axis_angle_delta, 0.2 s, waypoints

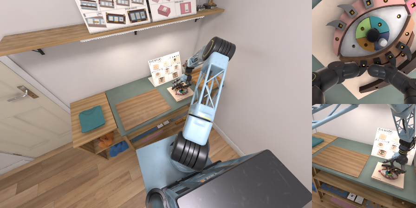R 708 -433 53, -1 1 -100, 53 85 0, 12, tips 0 -19 158, 30 120 161, 0 16 160, -30 124 158. Camera 9 176 903, 55 -21 -81, -36 -93 0

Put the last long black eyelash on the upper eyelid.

position: -1.0 -0.5 0.6; rotation: 0.93 0.38 0.02 0.3; gripper: 1.3; thumb: 0.0 0.0 0.0; index: 0.0 0.2 -0.3; middle: 0.0 0.0 0.0; ring: 0.0 0.1 -0.1
